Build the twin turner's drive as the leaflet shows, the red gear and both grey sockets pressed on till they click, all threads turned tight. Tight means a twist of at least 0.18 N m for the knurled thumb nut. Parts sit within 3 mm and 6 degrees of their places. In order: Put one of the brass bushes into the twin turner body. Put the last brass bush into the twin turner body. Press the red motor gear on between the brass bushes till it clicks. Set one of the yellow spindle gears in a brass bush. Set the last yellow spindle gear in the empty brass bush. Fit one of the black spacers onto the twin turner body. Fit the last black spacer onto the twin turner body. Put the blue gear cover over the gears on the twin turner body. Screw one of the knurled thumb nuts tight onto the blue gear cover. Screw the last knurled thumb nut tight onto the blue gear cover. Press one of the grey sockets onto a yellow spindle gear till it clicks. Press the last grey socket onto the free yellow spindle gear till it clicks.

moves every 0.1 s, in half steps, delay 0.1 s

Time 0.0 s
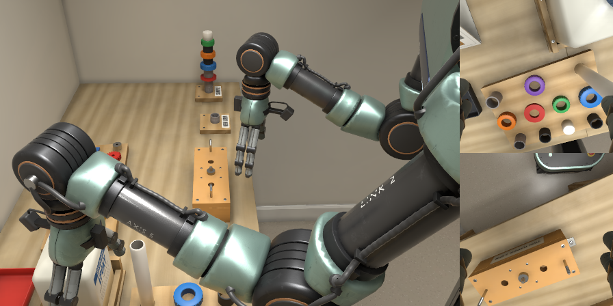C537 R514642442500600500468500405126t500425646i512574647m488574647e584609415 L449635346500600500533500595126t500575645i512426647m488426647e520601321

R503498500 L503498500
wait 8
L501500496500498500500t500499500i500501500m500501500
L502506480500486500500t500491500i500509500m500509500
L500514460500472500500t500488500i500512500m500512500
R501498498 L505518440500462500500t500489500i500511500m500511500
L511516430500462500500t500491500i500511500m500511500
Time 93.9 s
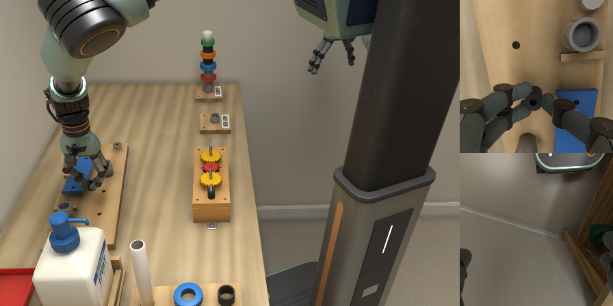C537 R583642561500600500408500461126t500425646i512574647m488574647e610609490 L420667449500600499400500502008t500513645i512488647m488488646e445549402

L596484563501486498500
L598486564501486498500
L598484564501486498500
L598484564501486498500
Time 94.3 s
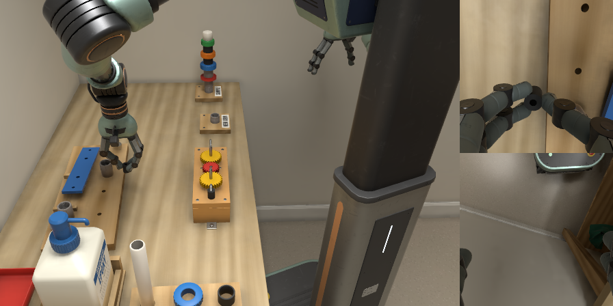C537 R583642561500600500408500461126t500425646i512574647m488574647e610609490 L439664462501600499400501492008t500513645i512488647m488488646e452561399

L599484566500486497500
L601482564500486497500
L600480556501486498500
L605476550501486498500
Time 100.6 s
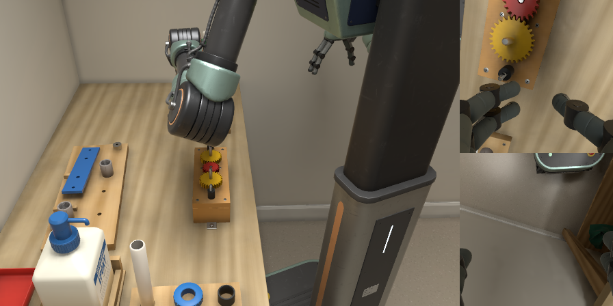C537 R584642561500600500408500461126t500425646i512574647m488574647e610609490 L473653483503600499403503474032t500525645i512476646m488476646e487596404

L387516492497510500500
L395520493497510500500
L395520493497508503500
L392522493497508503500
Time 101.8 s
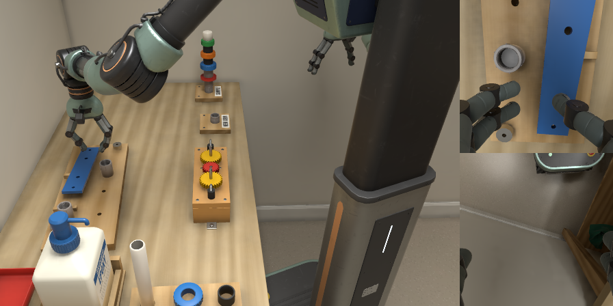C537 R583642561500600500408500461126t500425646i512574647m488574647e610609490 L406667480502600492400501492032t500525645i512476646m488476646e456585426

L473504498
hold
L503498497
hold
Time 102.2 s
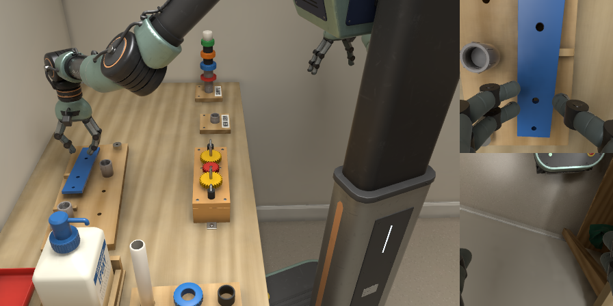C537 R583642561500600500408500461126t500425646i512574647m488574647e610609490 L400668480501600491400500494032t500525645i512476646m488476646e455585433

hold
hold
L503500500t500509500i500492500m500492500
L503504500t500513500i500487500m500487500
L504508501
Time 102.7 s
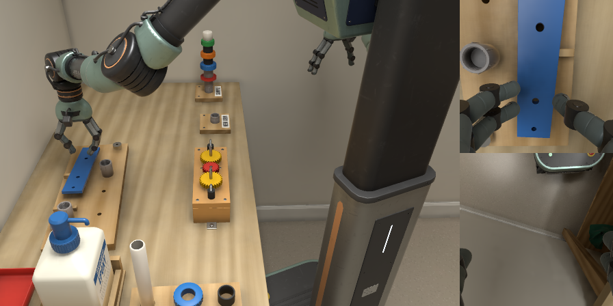C537 R583642561500600500408500461126t500425646i512574647m488574647e610609490 L401668480501600491400500494034t500526645i512475646m488475646e455586433

L504510501t500507500
L504510501
L503512500498500499500
L501516498
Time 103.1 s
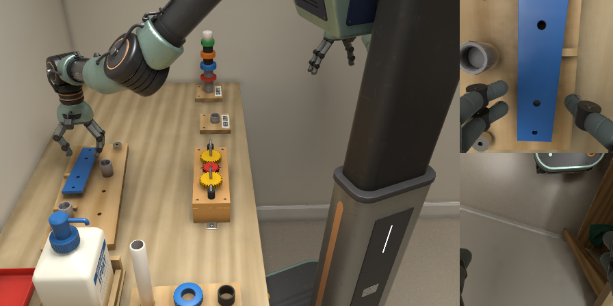C537 R583642561500600500408500461126t500425646i512574647m488574647e610609490 L401671480501600491400500494057t500538645i512464646m488464646e456587435

L503518500500500500500
L503518500
L503516500
L501514498
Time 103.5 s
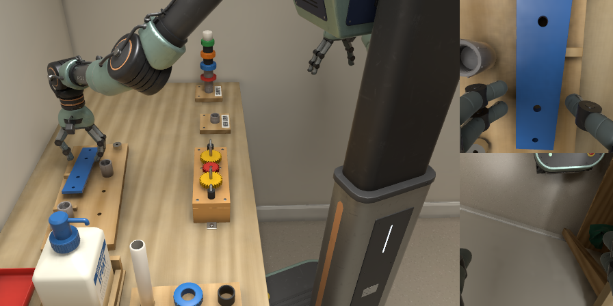C537 R583642561500600500408500461126t500425646i512574647m488574647e610609490 L401675480501600490400501494057t500538645i512463646m488464646e457588439

L503512500
L503512500
L503508500
L501506498
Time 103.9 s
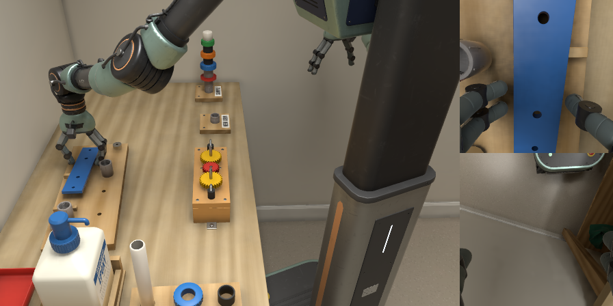C537 R583642561500600500408500461126t500425646i512574647m488574647e610609490 L401678480501600490400501494057t500538645i512463646m488464646e458588440

L501502498
L503500497
hold
hold
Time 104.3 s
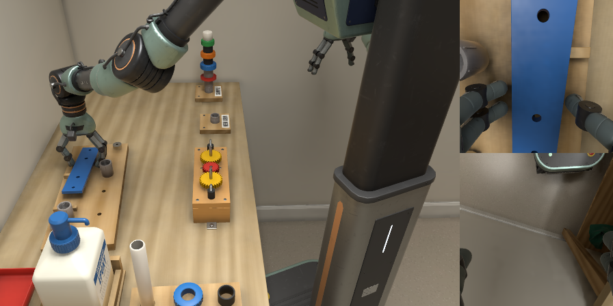C537 R583642561500600500408500461126t500425646i512574647m488574647e610609490 L401679480501600490400501494057t500538645i512463646m488464646e458589441

hold
hold
hold
L503496500
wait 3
Lt500495500i500505500m500505500
hold
hold
Lt500495500i500505500m500505500
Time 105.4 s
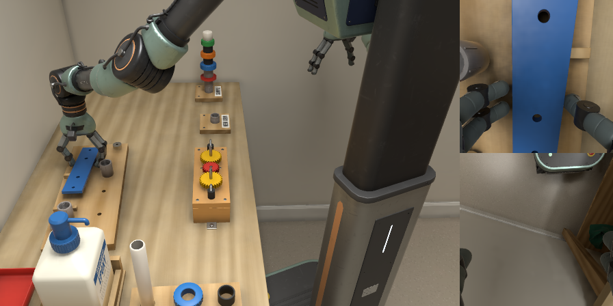C537 R583642561500600500408500461126t500425646i512574647m488574647e610609490 L401679480501600490400501494050t500534645i512467646m488467646e458589441

Lt500495500i500505500
Lt500501500m500499500
Lt500491498i500506499m500507499
Lt500480495i500514497m500515497
Lt500471490i500520494m500521494
hold
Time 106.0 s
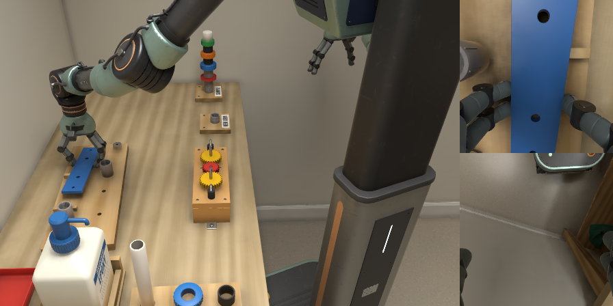C537 R583642561500600500408500461126t500425646i512574647m488574647e610609490 L401679480501600490400501494045t500531645i512470647m488469646e458589441

L503490500t500472490i500522494m500522494
L503476500
L510458498
L528440498
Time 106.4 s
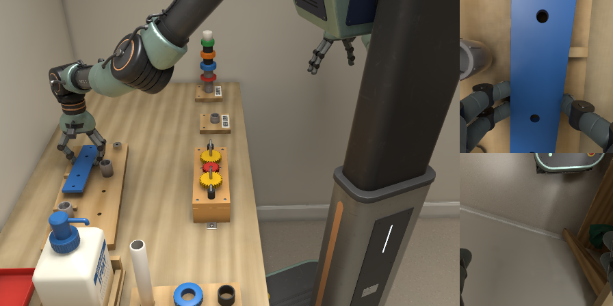C537 R583642561500600500408500461126t500425646i512574647m488574647e610609490 L401677480501600490400501494044t500530645i512470646m488469646e458588440

L558436500503500500500
L588442500
L609456500503500500500
L613468501506500500500
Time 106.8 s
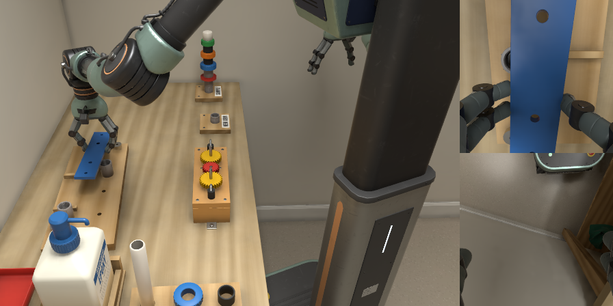C537 R583642561500600500408500461126t500425646i512574647m488574647e610609490 L417665480500600492400500494044t500530645i512470646m488469646e458585420

L616476504
L616480504504500498500
L616484504504500498500
L616488504506500500500
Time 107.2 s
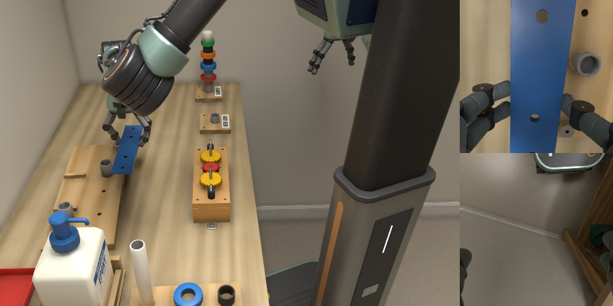C537 R583642561500600500408500461126t500425646i512574647m488574647e610609490 L440661480500600495400500494044t500530645i512470646m488469646e462583409

L609494503
L592500501503500500500
L565504501
L531502501
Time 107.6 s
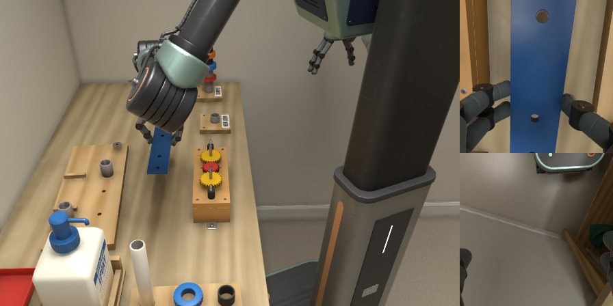C537 R584642561500600500408500461126t500425646i512574647m488574647e610609490 L458661481500600498400500494044t500530645i512470646m488469646e474590405

L508500499
hold
hold
hold
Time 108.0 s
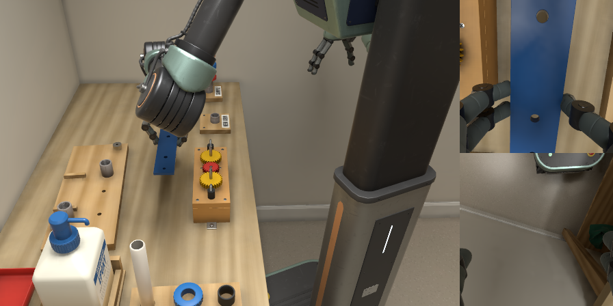C537 R583642561500600500408500461126t500425646i512574647m488574647e610609490 L459661481501600498400500495044t500530645i512470646m488469646e475590405

hold
B491500498
B476501496
B461501494
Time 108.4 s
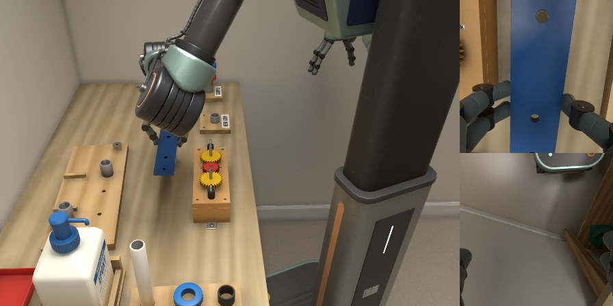C537 R584643560500600499408500461126t500425646i512574647m488574647e610609490 L460661480501600497400501495044t500530645i512470646m488469646e475590405

B458502494
B467501495
B483501497
hold
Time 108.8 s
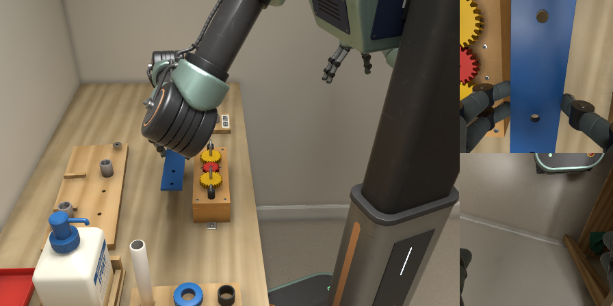C537 R593641541500600501407500463126t500425646i512574647m488574647e617609473 L467660464500600499400500496044t500530645i512470646m488469646e480590391

R493508523
hold
hold
hold
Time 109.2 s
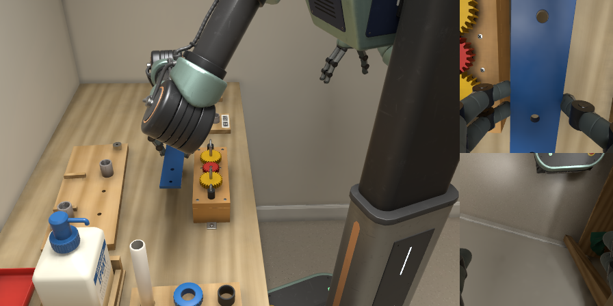C537 R591643547500600499407500463126t500425646i512574647m488574647e617609474 L465661469501600497400501496044t500530645i512470646m488469646e480590392

hold
hold
hold
hold
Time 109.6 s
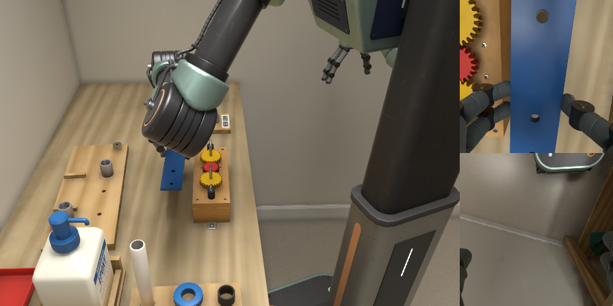C537 R592642544500600500407500463126t500425646i512574647m488574647e617609474 L466661466500600498400500496044t500530645i512470646m488469646e480590391

hold
L510478498
L520460496
L542458497502500501500
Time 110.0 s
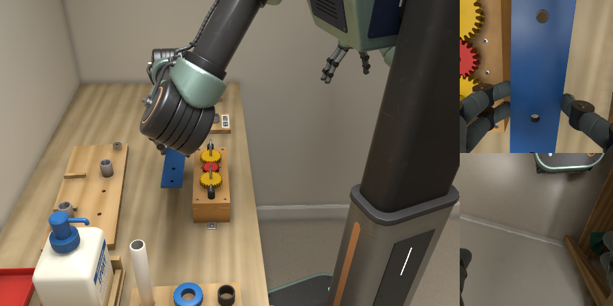C537 R591642545500600500407500463126t500425646i512574647m488574647e617609474 L467659467500600497400500497044t500530645i512470646m488469646e479590391

L565468501503500500500
L578482505
L575496505503500500500
L557510502
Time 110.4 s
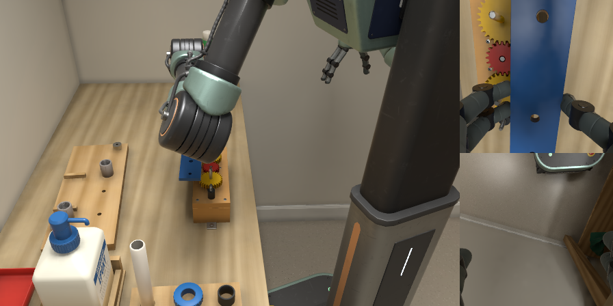C537 R591642545500600500407500463126t500425646i512574647m488574647e617609474 L481654468500600500400500496044t500530645i512470646m488469646e492595389

L535516499
L515512498
L504504498
hold
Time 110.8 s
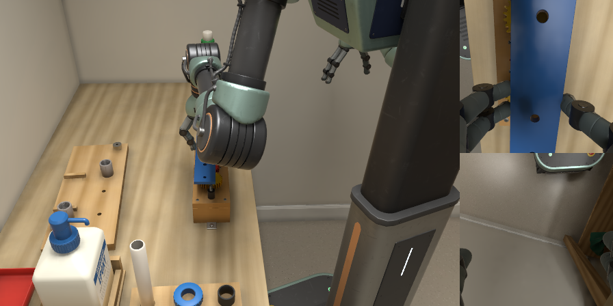C537 R592642545500600500407500463126t500425646i512574647m488574647e617609474 L485656468500600500400500496044t500530645i512470646m488469646e500598390

hold
hold
hold
hold
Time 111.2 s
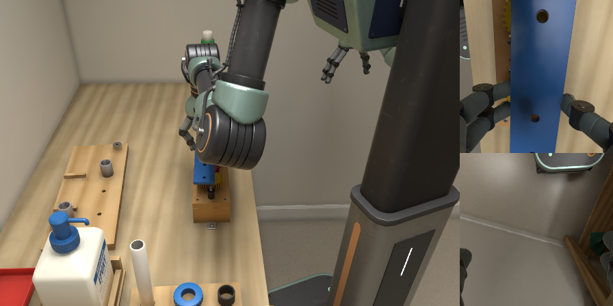C537 R591642545500600500407500463126t500425646i512574647m488574647e617609474 L485656468500600500400500496044t500530645i512470646m488469646e500598390

hold
L501498496
hold
L501498498
hold
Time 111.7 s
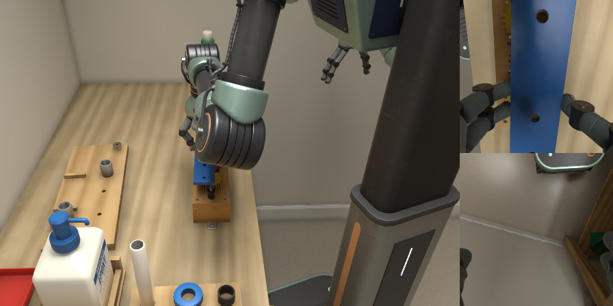C537 R591642545500600500407500463126t500425646i512574647m488574647e617609474 L485656467500600500400500496044t500530645i512470646m488469646e500598389

L504498498t500470489i500525492m500524493
L510498498497498500500i500526492m500525493
L514498499
L514498499497498500500
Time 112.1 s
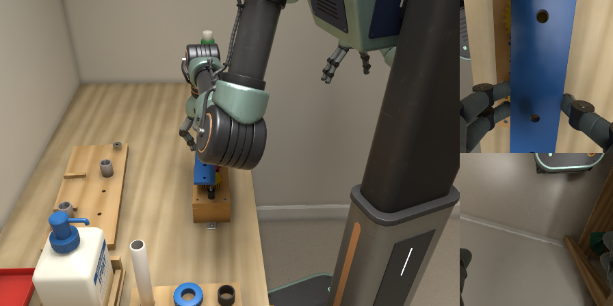C537 R591642545500600500407500463126t500425646i512574647m488574647e617609474 L486656467500600499400500496044t500530645i512470646m488470646e503599391

L514498499496498502500
L511498499
L508500499
L504502498
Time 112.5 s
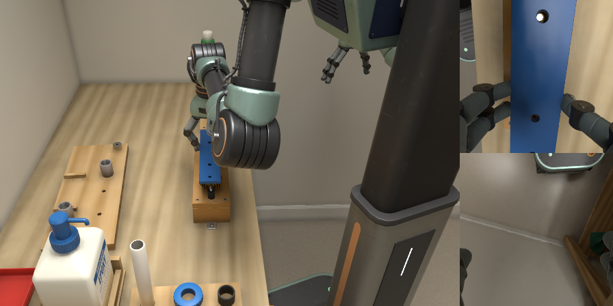C537 R592642545500600500407500463126t500425646i512574647m488574647e617609474 L488657468500600497400500495044t500530645i512470646m488470646e507600392

L503504497
L501504498
L501504498
L501504498
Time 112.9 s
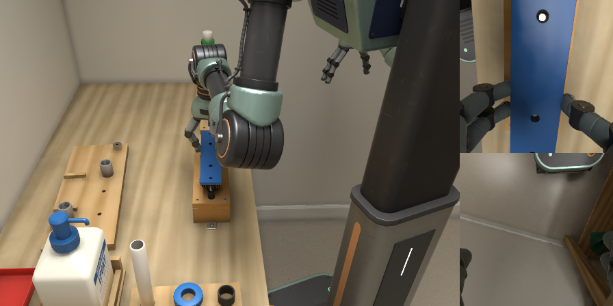C537 R591642545500600500407500463126t500425646i512574647m488574647e617609474 L489658467500600497400500495044t500530645i512470646m488470646e508601392

L501506498
L501508498
L501510498
L501510498
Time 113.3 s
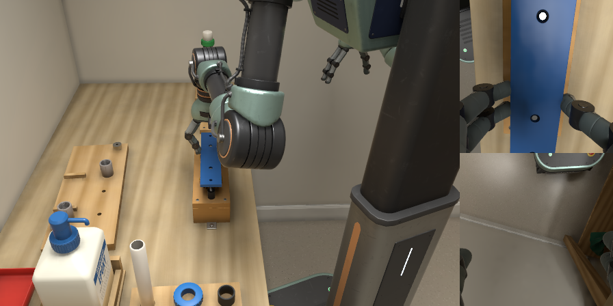C537 R591642545500600500407500463126t500425646i512574647m488574647e617609474 L489659467500600497400500495044t500530645i512470646m488470646e509601392

L501508498
L501508498
L503508500
L503508500
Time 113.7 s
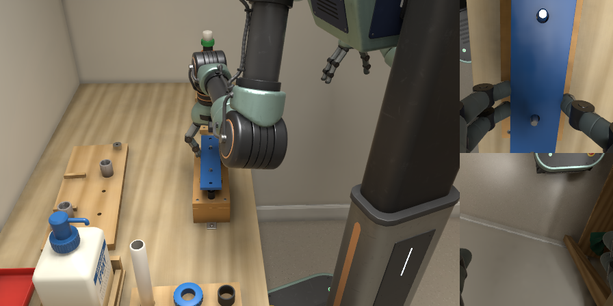C537 R591642545500600500407500463126t500425646i512574647m488574647e617609474 L488662467500600497400500495044t500530645i512470646m488470646e510601393

L501508498
L501510498
L501510498
hold
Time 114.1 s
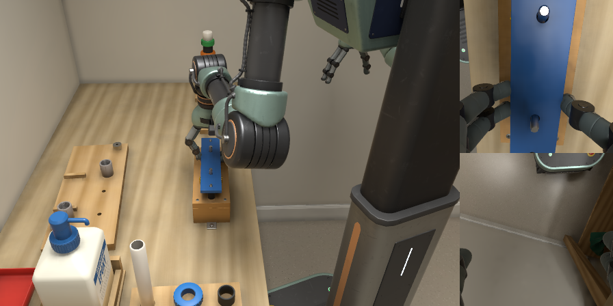C537 R592642545500600500407500463126t500425646i512574647m488574647e617609474 L489664467500600497400500495044t500530645i512470646m488470646e511601393

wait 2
Lt500475492i500521494m500520495
Lt500490498i500508499m500508499
Lt500501500i500499500m500499500
Lt500502500i500498500m500498500
L501500498t500503500i500497500m500497500
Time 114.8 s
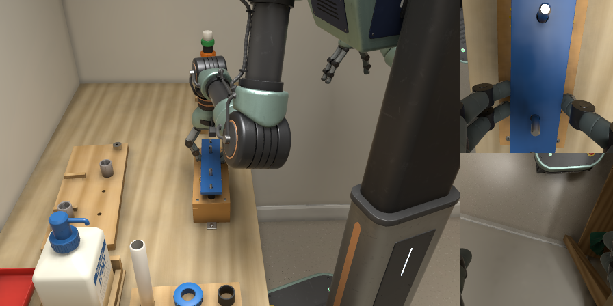C537 R592642545500600500407500463126t500425646i512574647m488574647e617609474 L489665468500600497400500495047t500532645i512469647m488468647e511601393

Lt500503500i500497500m500497500
hold
Li500498500
L501496498t500501500
L501484498t500501500
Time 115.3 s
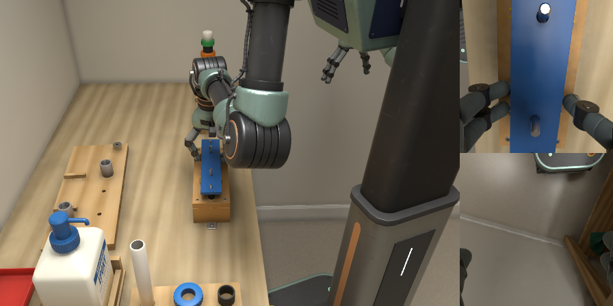C537 R592642545500600500407500463126t500425646i512574647m488574647e617609474 L489665468500600497400500495053t500535645i512466647m488465646e511601393

L500466497
L490448502500498500500
L479438508500496500500
L459446517500484500500
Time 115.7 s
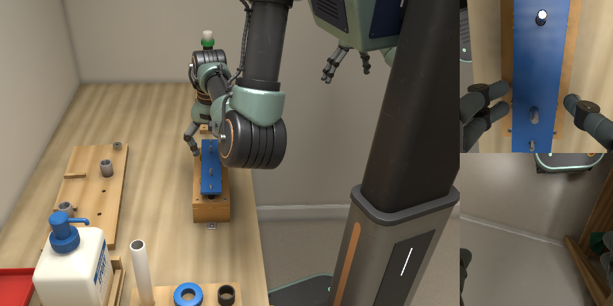C537 R592642545500600500407500463126t500425646i512574647m488574647e617609474 L488659468500600497400500494054t500536645i512465647m488465646e508601392

L442464526501472498500
L431484530501464498500
L428496533500462500500
L431508530502462501500
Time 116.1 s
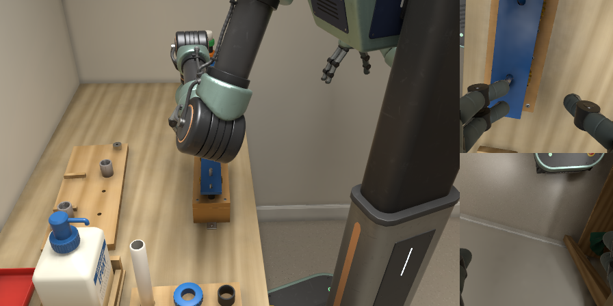C537 R591642545500600500407500463126t500425646i512574647m488574647e617609474 L475651474501600497403500474054t500536645i512465647m488465646e486597398

L433512531502464501500
L431516530502464501500
L433518531502462501500
L431520530502462501500
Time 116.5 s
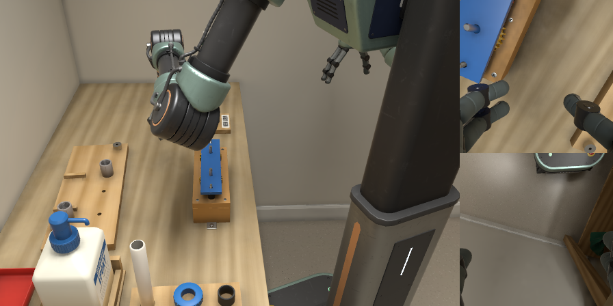C537 R592642545500600500407500463126t500425646i512574647m488574647e617609474 L463654480501600498412500453054t500536645i512465647m488465646e480596404

L433520531502464501500
L431520530502464501500
L434520530502464501500
L433518531502462501500
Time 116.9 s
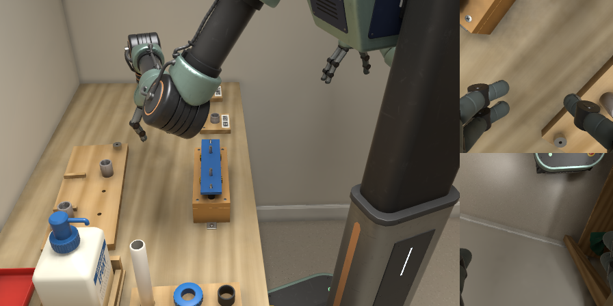C537 R591642545500600500407500463126t500425646i512574647m488574647e617609474 L449658487501600499427500432054t500536645i512465647m488465646e476596413

L433518531502462501500
L434518530500464503500
L434520530500464503500
L435520531500464503500
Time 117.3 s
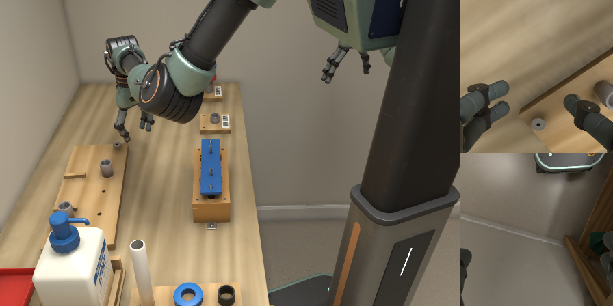C537 R591642545500600500407500463126t500425646i512574647m488574647e617609474 L434663493501600499448500415054t500536645i512465647m488465646e472596425

L435518528500464503500
L446514525502470501500
L459510520502476501500
L477506511500486503500
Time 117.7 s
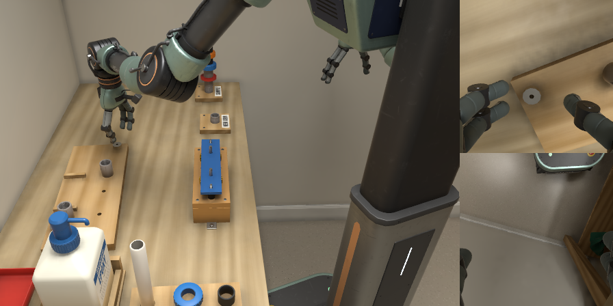C537 R591642545500600500407500463126t500425646i512574647m488574647e617609474 L421667500501600500470500405054t500536645i512465647m488465646e469592439

L493500502
hold
hold
hold
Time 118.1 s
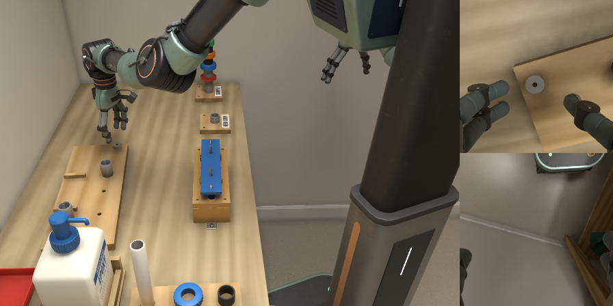C537 R591642545500600500407500463126t500425646i512574647m488574647e617609474 L418668501500600500476500403054t500536645i512465647m488465646e469591443

hold
L502510501t500493500i500508500m500507500
L502522504t500497500i500502500m500502500
L505536504t500487497i500510498m500510498
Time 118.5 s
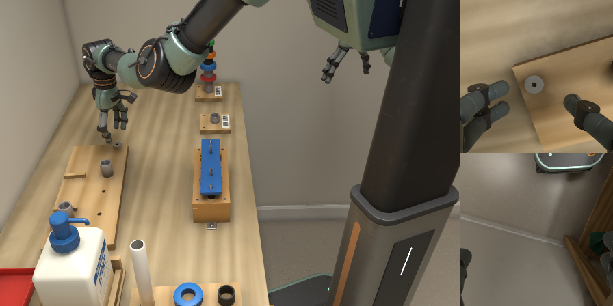C537 R591642545500600500407500463126t500425646i512574647m488574647e617609474 L418669501500600500476500403052t500535645i512466647m488466647e469591443

L504542501t500495500i500506500m500505500
L503538500i500505500
L501526498t500498502i500503501m500503501
L503514500t500494499i500504499m500504499
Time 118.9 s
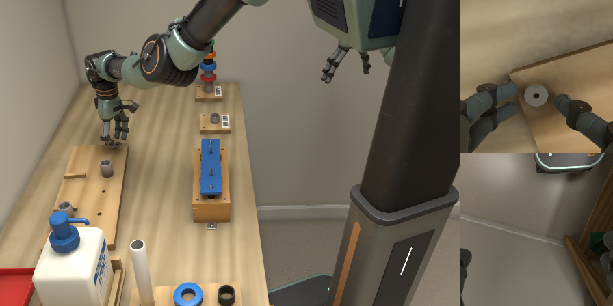C537 R591642545500600500407500463126t500425646i512574647m488574647e617609474 L418678502500600500476500403037t500527645i512474647m488473646e470590450

Lt500482494i500514496m500514496
L503496500502500501500t500496499i500503499m500503499
Lt500504502i500498501m500499501
Lt500509503i500495502m500494502
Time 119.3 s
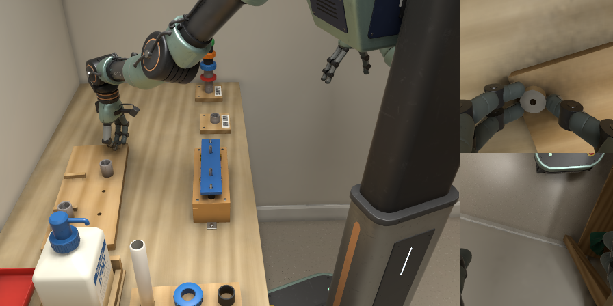C537 R591642545500600500407500463126t500425646i512574647m488574647e617609474 L418679502500600500476500403019t500517643i512481645m488481644e470590450

Lm500496502
hold
Lt500495500i500505500m500504500
Lt500495500m500505500
